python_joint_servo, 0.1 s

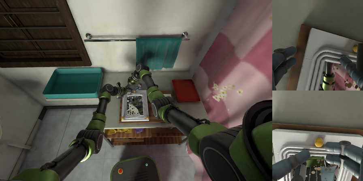R joints -4 38 49 38 -85 92, 679 -113 856, 0 -3 -100, 0 -100 3, 24, tips 0 -21 129, 12 20 131, -12 20 131. L joints -15 25 61 53 -63 82, 657 -29 827, 31 -22 -93, -3 -98 22, 81, tips 0 51 145, 12 -47 147, -12 -47 147. Torso joints 667. Base. Head -11 54. Camera 101 -13 1663, 57 -12 -81, -20 -98 0
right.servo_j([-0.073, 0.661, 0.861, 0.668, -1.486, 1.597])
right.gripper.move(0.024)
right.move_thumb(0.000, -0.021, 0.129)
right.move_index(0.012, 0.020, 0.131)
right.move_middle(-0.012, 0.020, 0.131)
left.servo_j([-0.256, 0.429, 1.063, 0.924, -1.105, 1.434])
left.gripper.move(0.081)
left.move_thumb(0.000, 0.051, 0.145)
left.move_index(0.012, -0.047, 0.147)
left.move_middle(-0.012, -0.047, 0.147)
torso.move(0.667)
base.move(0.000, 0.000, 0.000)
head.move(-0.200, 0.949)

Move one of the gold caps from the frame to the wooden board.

right.servo_j([-0.070, 0.675, 0.833, 0.670, -1.478, 1.589])
right.move_thumb(0.000, -0.021, 0.130)
left.servo_j([-0.275, 0.443, 1.019, 0.871, -1.079, 1.451])
left.gripper.move(0.066)
left.move_thumb(0.000, 0.046, 0.147)
left.move_index(0.012, -0.048, 0.147)
left.move_middle(-0.012, -0.048, 0.147)
torso.move(0.666)
base.move(0.000, 0.000, 0.001)
